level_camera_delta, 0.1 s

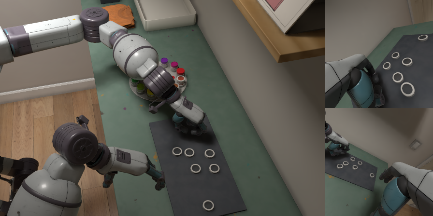R -80 861 494, 0 100 0, 100 0 6, 119, tips 21 -14 152, 30 130 154, 6 130 155. L 106 1035 806, 2 100 0, -97 2 23, 1, tips 25 -44 130, 27 -74 132, 9 -56 78. Base. Camera 1088, 0 74 67, 100 0 0

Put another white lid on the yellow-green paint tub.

R500500501500500500500t500500500i500500500 L485491521500496500506t499505503i499499504m500502514 B500500500
